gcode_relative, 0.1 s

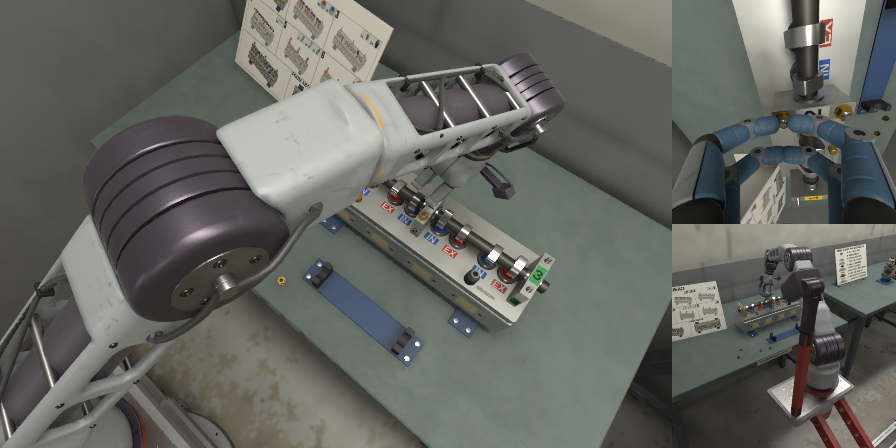R 933 -152 1058, 2 19 -98, -99 12 0, 7, tips 17 -11 131, 18 12 131, -18 4 129, -18 -6 130. Base. Camera 558 -249 1639, 32 28 -91, 65 -76 -1

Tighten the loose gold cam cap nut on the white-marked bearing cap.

G91 G1 X0.7 Y0.4 Z-0.8 A0.0 B0.0 C0.0 S6.7
M100 (thumb) 0.2 -2.1 1.1
M100 (index) 0.0 3.8 1.1
M100 (middle) 0.0 2.0 1.1
M100 (ring) 0.0 -2.0 1.1
